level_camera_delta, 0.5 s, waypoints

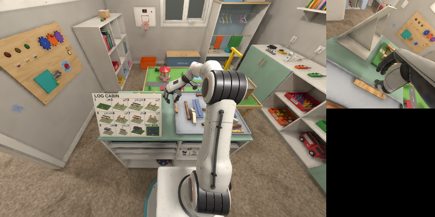R 71 604 627, -2 100 1, -100 -2 0, 29, tips 22 42 176, 34 92 178, 9 92 178, -14 57 94, -31 56 84. Base. Head 0 48. Camera 692, 0 74 67, 100 0 0

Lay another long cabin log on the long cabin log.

R627517473499499498501t500500500l500500500 B500500500 E499500
